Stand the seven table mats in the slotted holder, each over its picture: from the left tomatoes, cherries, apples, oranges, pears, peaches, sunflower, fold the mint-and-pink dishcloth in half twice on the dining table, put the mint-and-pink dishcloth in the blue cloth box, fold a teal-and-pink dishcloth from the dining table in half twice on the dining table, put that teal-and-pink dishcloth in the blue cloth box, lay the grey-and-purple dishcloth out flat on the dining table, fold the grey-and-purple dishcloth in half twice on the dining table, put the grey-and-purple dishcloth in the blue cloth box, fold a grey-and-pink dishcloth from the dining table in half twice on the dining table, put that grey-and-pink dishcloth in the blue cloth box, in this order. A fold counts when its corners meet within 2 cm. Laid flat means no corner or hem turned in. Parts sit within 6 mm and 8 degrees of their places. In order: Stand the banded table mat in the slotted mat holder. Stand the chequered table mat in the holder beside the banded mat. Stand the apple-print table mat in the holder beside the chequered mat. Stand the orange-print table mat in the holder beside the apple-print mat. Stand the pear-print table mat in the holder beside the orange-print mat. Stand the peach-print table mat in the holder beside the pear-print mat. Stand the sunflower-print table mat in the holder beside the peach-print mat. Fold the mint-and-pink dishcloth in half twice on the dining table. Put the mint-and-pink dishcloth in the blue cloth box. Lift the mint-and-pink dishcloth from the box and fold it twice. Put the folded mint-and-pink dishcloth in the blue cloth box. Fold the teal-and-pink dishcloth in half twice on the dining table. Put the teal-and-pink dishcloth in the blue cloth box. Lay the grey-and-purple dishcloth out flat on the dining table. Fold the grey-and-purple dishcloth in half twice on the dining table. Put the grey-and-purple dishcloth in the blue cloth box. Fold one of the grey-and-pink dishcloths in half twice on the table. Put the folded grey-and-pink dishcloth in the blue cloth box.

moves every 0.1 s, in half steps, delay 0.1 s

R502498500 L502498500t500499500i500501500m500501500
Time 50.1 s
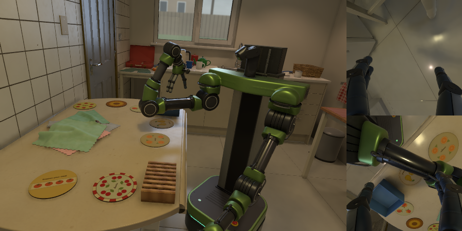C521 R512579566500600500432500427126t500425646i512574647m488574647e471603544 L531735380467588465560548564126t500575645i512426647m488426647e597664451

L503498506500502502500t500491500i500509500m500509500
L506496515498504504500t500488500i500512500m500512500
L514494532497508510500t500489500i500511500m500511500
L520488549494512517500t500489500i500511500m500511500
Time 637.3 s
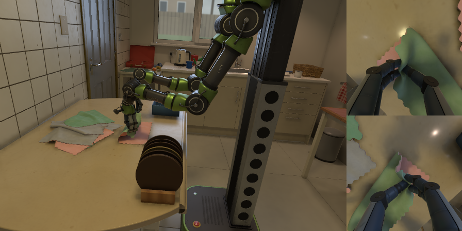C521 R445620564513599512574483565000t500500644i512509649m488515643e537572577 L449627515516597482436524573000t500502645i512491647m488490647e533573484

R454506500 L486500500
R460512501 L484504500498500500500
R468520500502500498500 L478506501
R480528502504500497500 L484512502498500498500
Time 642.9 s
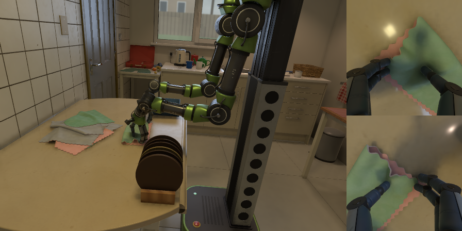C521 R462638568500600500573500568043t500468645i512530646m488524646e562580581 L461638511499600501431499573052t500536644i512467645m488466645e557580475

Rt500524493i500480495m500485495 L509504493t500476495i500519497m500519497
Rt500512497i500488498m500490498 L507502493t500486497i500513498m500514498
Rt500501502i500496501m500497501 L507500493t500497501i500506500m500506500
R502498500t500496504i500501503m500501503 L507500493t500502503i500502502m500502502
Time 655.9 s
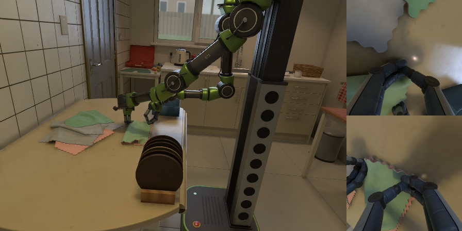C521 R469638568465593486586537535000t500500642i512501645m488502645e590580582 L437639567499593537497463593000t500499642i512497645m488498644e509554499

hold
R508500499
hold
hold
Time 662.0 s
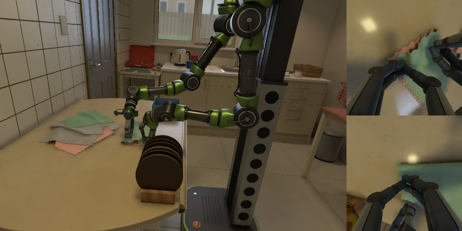C521 R448632505500594466503534594000t500496643i512504646m488505646e529567566 L470634505471594519423466554000t500503643i512495646m488495646e584580469

R502522496 L498510502
R502518498t500500501i500499499 L498510502
R502514500t500507497i500493497m500493497 L498510500m500498500
R502512500t500515492i500487493m500487493 L500508502
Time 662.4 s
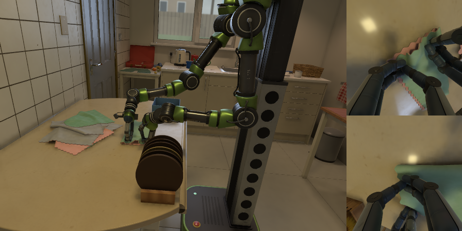C521 R448636504499594466503534594000t500497643i512503646m488504646e528566566 L469636505471594519423465554000t500503643i512495646m488495645e583580469

R502512500t500518489i500484491m500484491 L500508502
R502510500t500517490 L502508502m500499501
R502508502m500486493 L500508500t500493497i500506497m500506498
L500508500t500485492i500512494m500513494
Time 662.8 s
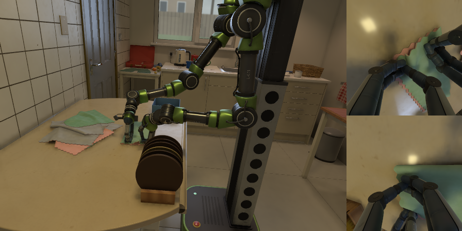C521 R448638504499594466503534594000t500500642i512501645m488502645e527565565 L469637505471594519423465554000t500502643i512496645m488495646e583580469

L500506500t500482489i500515492m500516492
R502502500 Lt500483490
L504502500
L506502501
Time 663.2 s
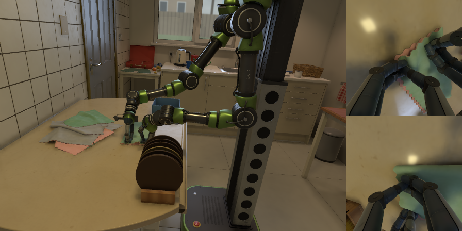C521 R448638504499594466503534594000t500500642i512501645m488502645e527565565 L469638505471594519423465554000t500499641i512497644m488497645e582580469

L508502499
L512502497
L514500498
L514500498
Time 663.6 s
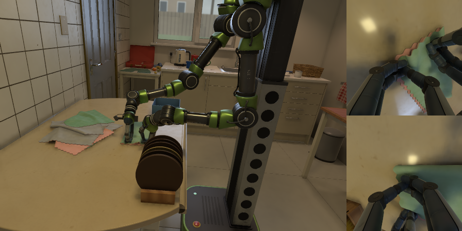C521 R448638504499594466503534594000t500500642i512501645m488502645e527565565 L470638505471594519423465554000t500499641i512498644m488497644e584580469

L514500498
L514502498
L515502496
L515502496
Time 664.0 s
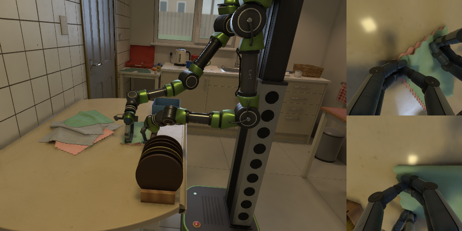C521 R448638504499594466503534594000t500500642i512501645m488502645e527565565 L472638504471594519423465554000t500499641i512498644m488498644e586580468

L512500497
L510500499
L506500499
hold
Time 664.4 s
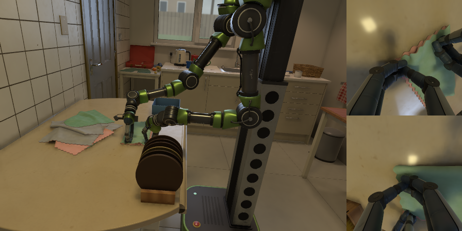C521 R448638504499594466503534594000t500500642i512501645m488502645e527565565 L473638504471594519423465554000t500499641i512498644m488497644e587579468

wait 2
L502496500
L502492500
L500484500
L496478500
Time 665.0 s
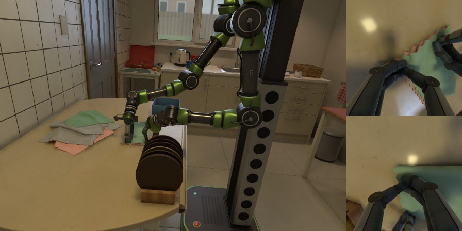C521 R448638504499594466503534594000t500500642i512501645m488502645e527565565 L474637504471594519423465554000t500499641i512498644m488497645e588579468

L488476501
L478480501
L469486502
L464494502
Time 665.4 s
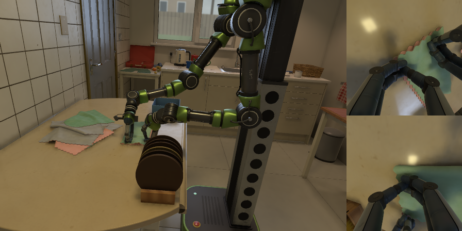C521 R448638504499594466503534594000t500500642i512501645m488502645e527565565 L471634504471594519423465554000t500499641i512498644m488497645e585580469

L464498502
L466502500
L478506499
L488512499
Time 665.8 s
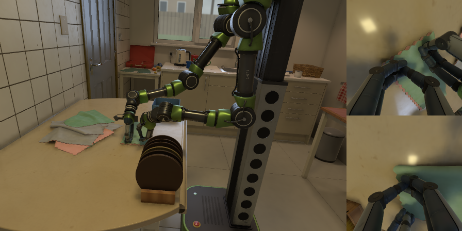C521 R448638504499594466503534594000t500500642i512501645m488502645e527565565 L465634504471594519423465554000t500499641i512498644m488497645e579581470

L498514500
L502516500t500490495i500509496m500509496
L504516500t500496499i500504499m500504499
L506514499t500502502i500499501m500499501
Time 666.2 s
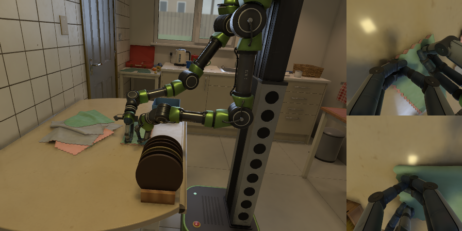C521 R448638504499594466503534594000t500500642i512501645m488502645e527565565 L464637504471594519423465554000t500500642i512497645m488497645e578581470

L508510499t500499500i500501499m500501499
L512506497t500490495i500508496m500508496
L516506498t500482489i500514492m500514492
L520506498i500514493m500514493
